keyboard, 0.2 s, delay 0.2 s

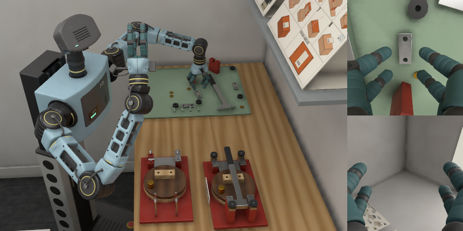R -113 602 1163, -2 -75 66, 2 -66 -75, 99, tips 19 -58 131, 19 58 131, -19 58 131, -19 -58 131. L 122 1214 1763, 0 100 0, -97 0 -26, 35, tips 18 26 131, 19 -25 131, -19 -26 131, -19 25 131. Base. Camera 1282, 0 63 78, 100 0 0

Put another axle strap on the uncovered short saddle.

L> f15
